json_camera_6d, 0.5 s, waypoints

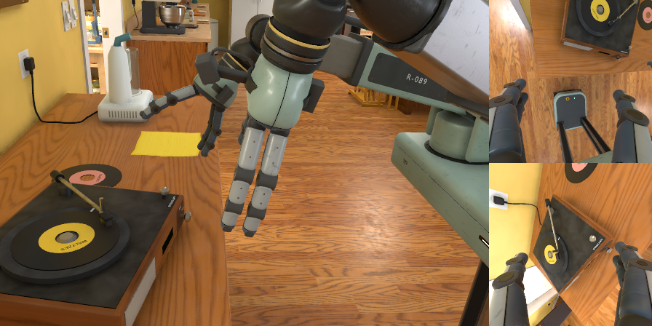R -128 -63 844, -67 71 22, 64 40 66, 126, tips 0 -75 146, 12 74 146, -12 74 147. L -1 12 496, -29 74 60, 4 -62 78, 126, tips 0 75 145, 12 -74 147, -12 -74 147. Camera 532, 5 -91 -42
{"right": {"position": [-0.128, -0.063, 0.844], "rotation": [-0.377, -0.578, 0.723, 0.638, 0.404, 0.656], "gripper": 0.126, "thumb": [0.000, -0.075, 0.146], "index": [0.012, 0.074, 0.146], "middle": [-0.012, 0.074, 0.147]}, "left": {"position": [-0.001, 0.012, 0.496], "rotation": [-0.957, -0.247, -0.151, 0.036, -0.620, 0.784], "gripper": 0.126, "thumb": [0.000, 0.075, 0.145], "index": [0.012, -0.074, 0.147], "middle": [-0.012, -0.074, 0.147]}}

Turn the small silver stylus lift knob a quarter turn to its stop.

{"done": true}
